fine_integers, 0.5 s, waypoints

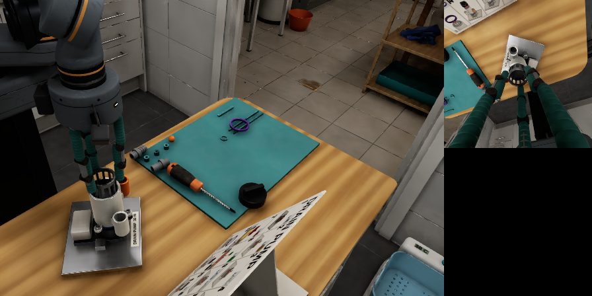R 432 51 181, 0 0 -100, 35 -94 0, 45. Base. Camera 880 -180 672, -47 60 -65, 74 67 8
43185,5063,18111,-30915,-5585,-8,4533,0,0,0

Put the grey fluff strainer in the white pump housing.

43238,5014,16937,-30922,-5587,-38,4126,3,-1,0
